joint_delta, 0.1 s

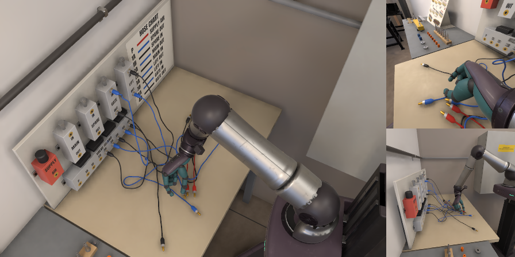R joints 16 64 -24 95 -101 -74 73, 470 -84 60, -28 52 -81, 88 48 0, 12, tips 15 28 124, 15 66 126, 7 43 74, -10 40 66, -21 39 60. Torso joints 790. Base. Camera 245 507 1280, 16 -57 -80, -96 -27 0

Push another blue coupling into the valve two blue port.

R534544487423463461505499t500500500i500500500m500500500r500500500l500500500 B500500500
